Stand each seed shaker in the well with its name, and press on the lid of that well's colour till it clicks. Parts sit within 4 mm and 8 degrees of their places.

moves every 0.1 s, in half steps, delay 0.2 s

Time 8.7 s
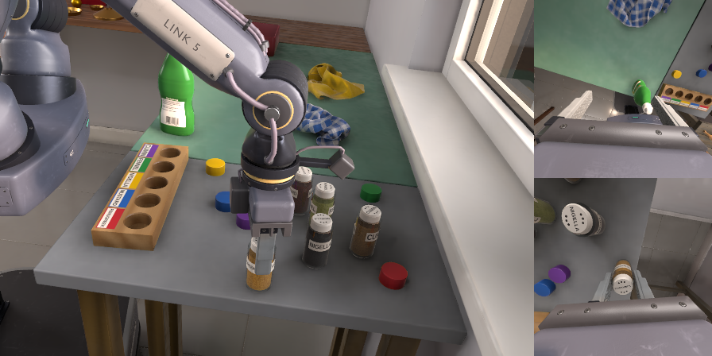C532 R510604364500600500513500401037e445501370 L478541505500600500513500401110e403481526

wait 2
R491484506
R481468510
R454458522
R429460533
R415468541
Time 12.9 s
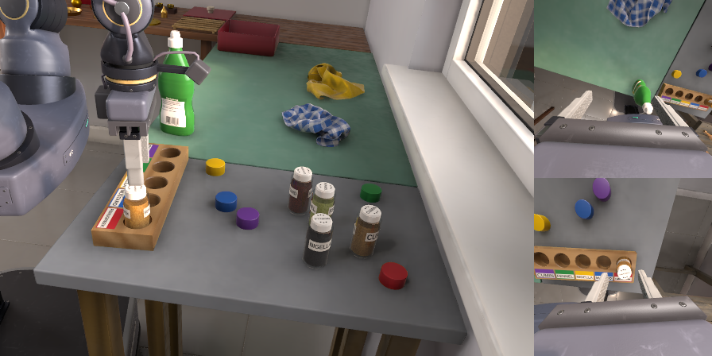C532 R466585387501600500509500400054e403480375 L478541505500600500513500401110e403481526

R597512540500536500500
R596514538500534500500
R596514538499534499500
R594514537499534499500
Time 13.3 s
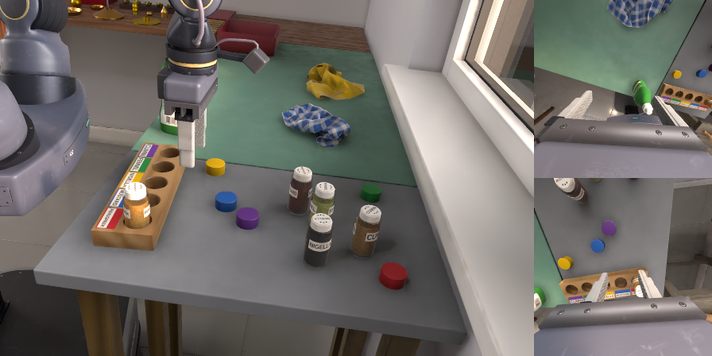C532 R485583395500600500485500401054e420483378 L479541505500600500513500401110e403481526

R596516538500534497500
R594518537501534499500
R593518535501532499500e577554534
R583518534500530497500e569554534
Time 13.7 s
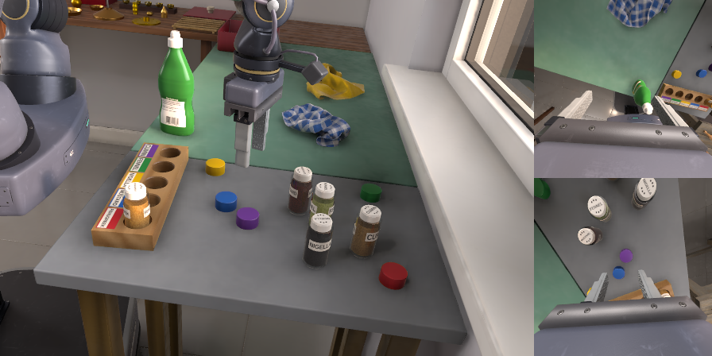C532 R506586404500600500460500408054e440491386 L478541505500600500513500401110e403481526

R560518525499522499500
R537516515500514500500
R515508504
hold
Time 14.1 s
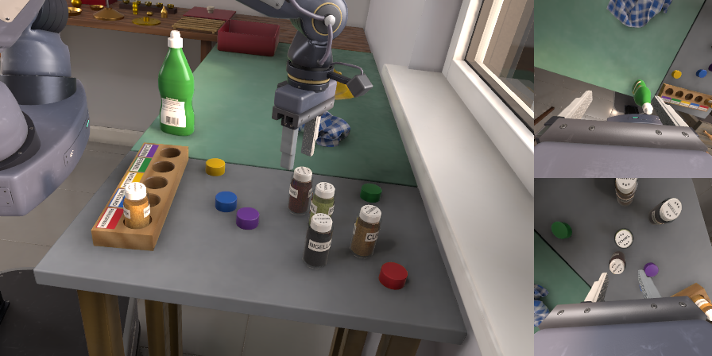C532 R524591411500600500441500419054e454502393 L478541505500600500513500401110e403481526

hold
R497510500
R497524500
R497540500
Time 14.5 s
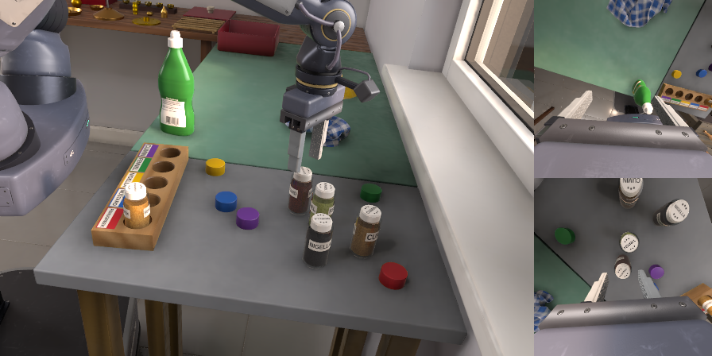C532 R527592411500600500439500421054e456504394 L478541505500600500513500401110e403481526

R497550500
R500544500
R500528500
R497514500
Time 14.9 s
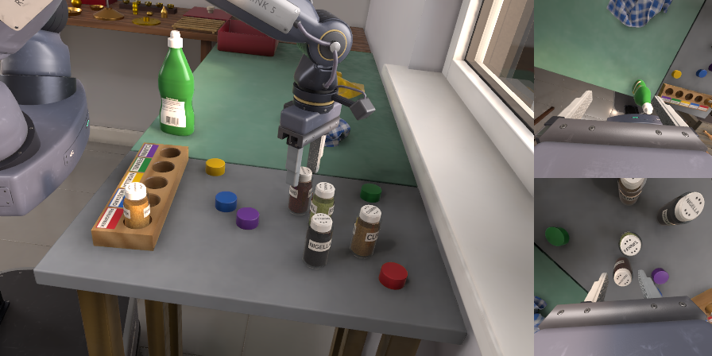C532 R527600411500600500439500421054e459506394 L478541505500600500513500401110e403481526

hold
hold
R499496499499500499480
hold
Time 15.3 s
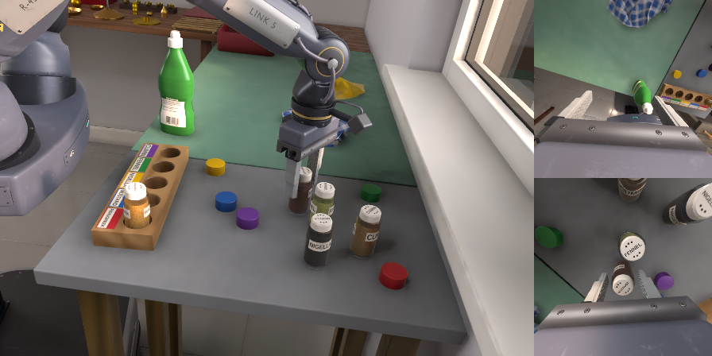C532 R527605411500600500439500421054e460508395 L478541505500600500513500401110e403481526

R499498501
hold
hold
hold
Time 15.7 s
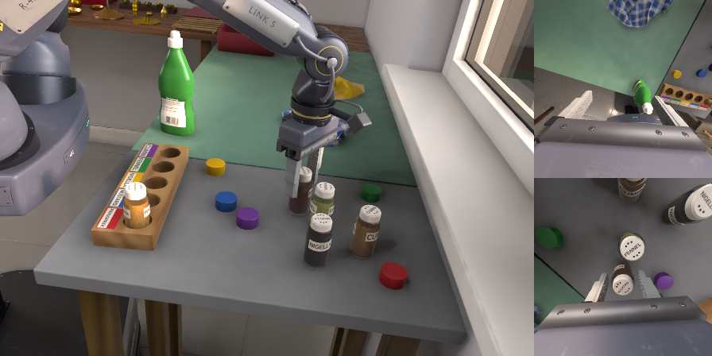C532 R527605411500600500439500421045e460508395 L478541505500600500513500401110e403481526

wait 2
R490484498
R479470495501502499500
R449462491501506499500
R420462486500510500500
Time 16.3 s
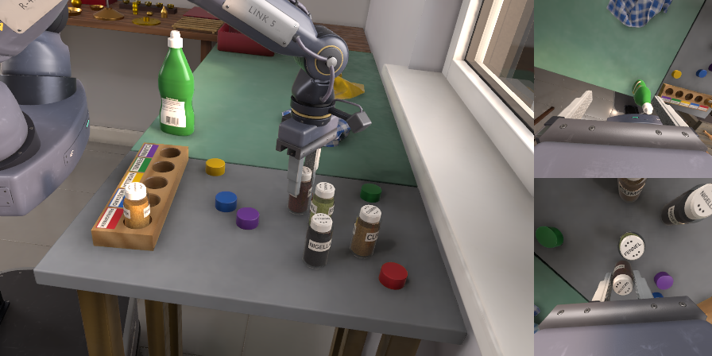C532 R526603411500600500439500421037e459507395 L478541505500600500513500401110e403481526

R401468484499512501500
R397478483500512503500
R408486483501510501500
R418492485500510500500
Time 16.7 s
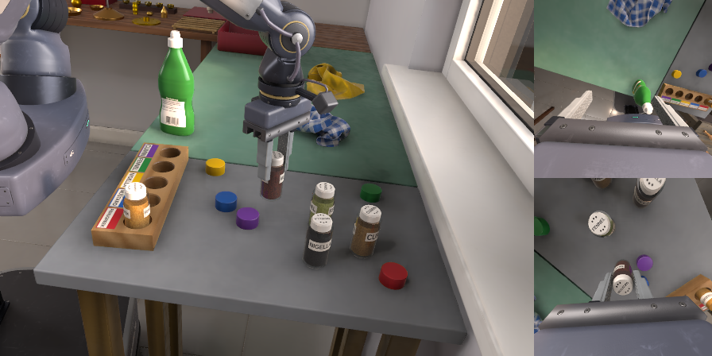C532 R511596409501600500434500425037e447495391 L478541505500600500513500401110e403481526

R431494489500508500500
R438494491500508500500
R422494486499510501500
R404494482500510503500
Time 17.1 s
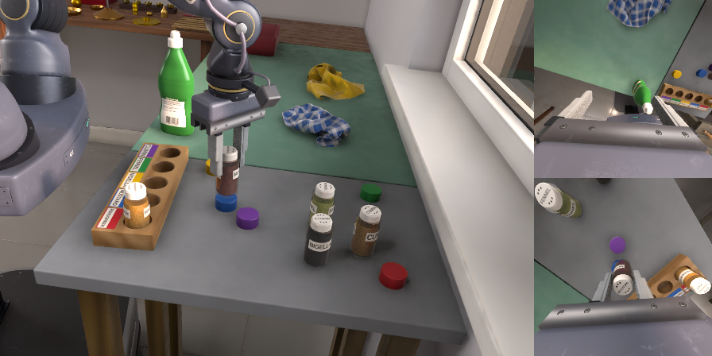C532 R493594406501600500429501430037e434487387 L478541505500600500513500401110e403481526

R398494482501512501500
R400498483500512500500
R424502488500508500500
R456506492
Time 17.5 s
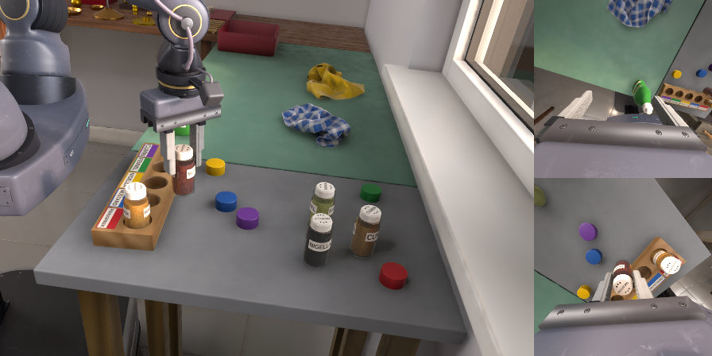C532 R475593402500600500423500436037e420482383 L478541505500600500513500401110e403481526

R480506497499502501500
hold
hold
hold
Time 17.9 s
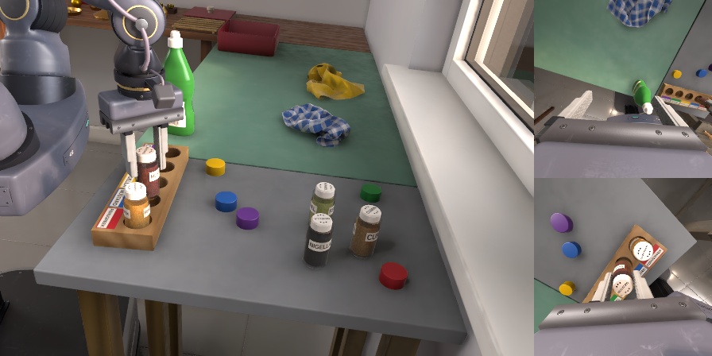C532 R463594400500600500421500439037e412480380 L478541505500600500513500401110e403481526

R497506500
R497514500
R497524500
R499530499
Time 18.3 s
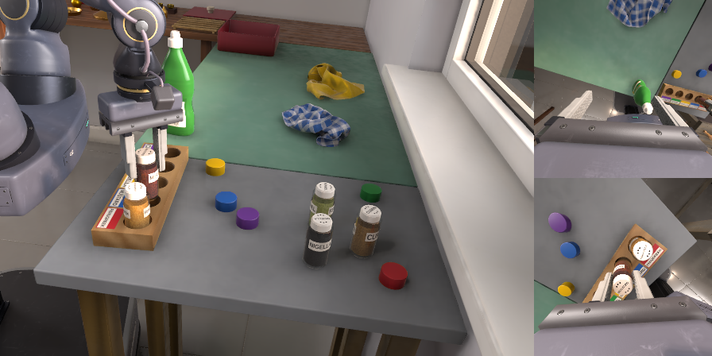C532 R463596400500600500421500439037e412480380 L478541505500600500513500401110e403481526

R499526499
R499520501501500499517
hold
R497502500
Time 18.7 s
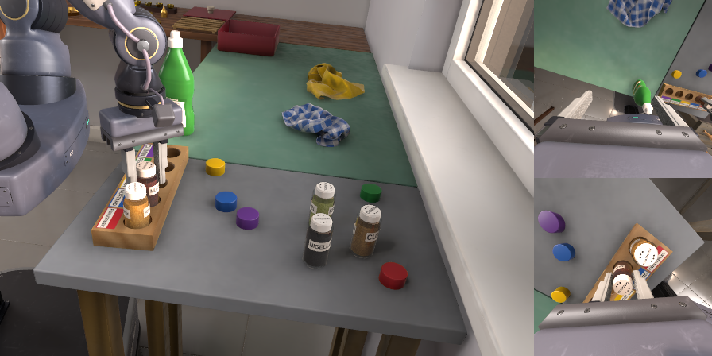C532 R463601400500600500421500439037e417481382 L478541505500600500513500401110e403481526

hold
hold
hold
hold
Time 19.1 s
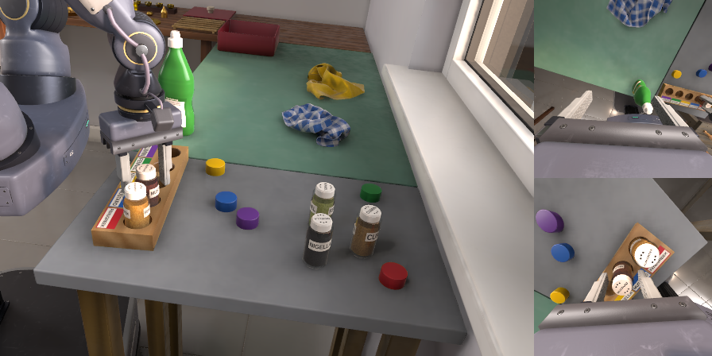C532 R463602400501600500421501439054e418482382 L478541505500600500513500401110e403481526

hold
R500482500
R500462500
R501434499
R510412496
R536420488
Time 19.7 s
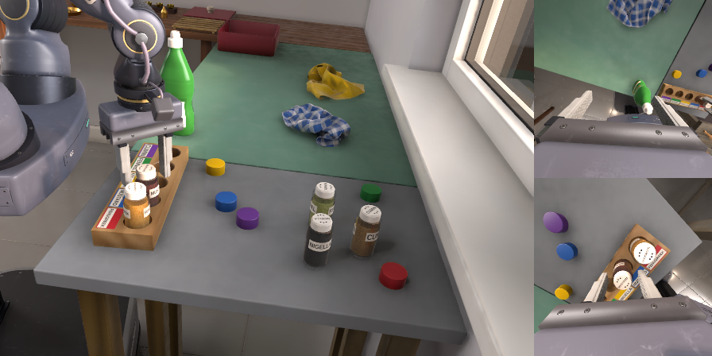C532 R463597400500600500421500439054e415481381 L478541505500600500513500401110e403481526

R564442480
R587474472
R597500467
R601512466
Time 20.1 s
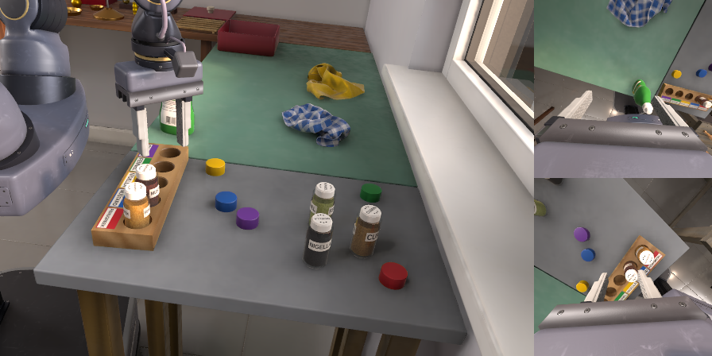C532 R473582397501600500421501439054e409480379 L478541505500600500513500401110e403481526

R601514466
R602516465
R600514465e583544503
R598514466e582550498
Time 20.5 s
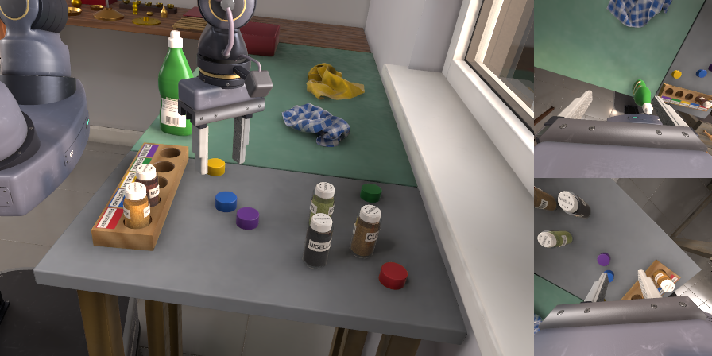C532 R496585389500600500421500439054e426484383 L478541505500600500513500401110e403481526

R599516467
R597518470
R591520470
R565518478
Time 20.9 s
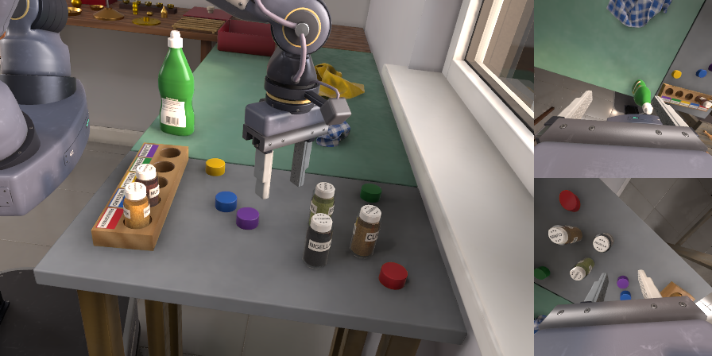C532 R518588382500600500421500439054e444495383 L478541505500600500513500401110e403481526

R540516486
R517508495
hold
hold
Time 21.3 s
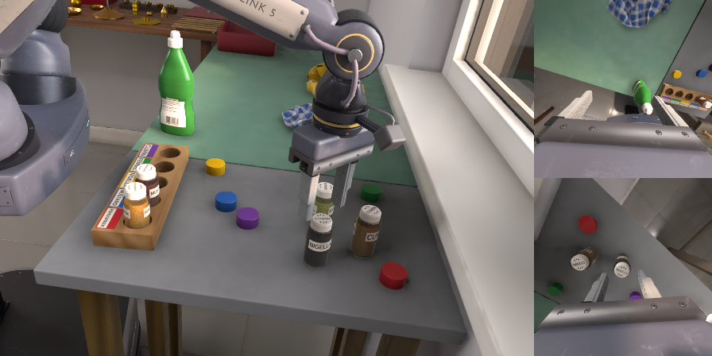C532 R531592378500600500421500439054e456507383 L478541505500600500513500401110e403481526

hold
R500508500
R500522500
R497540500
